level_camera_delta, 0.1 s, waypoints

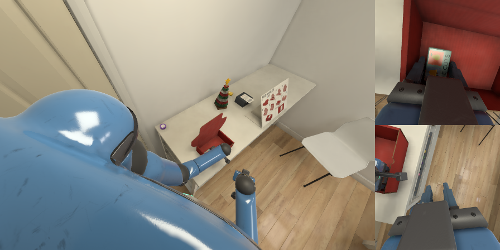R 318 753 197, 36 84 40, 86 -14 -48, 30. L 173 891 384, -21 94 27, 79 0 62, 62. Base. Camera 912, 0 80 60, 100 0 0

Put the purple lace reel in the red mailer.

R500500500501500500500 L501501501500500500500 B500500500
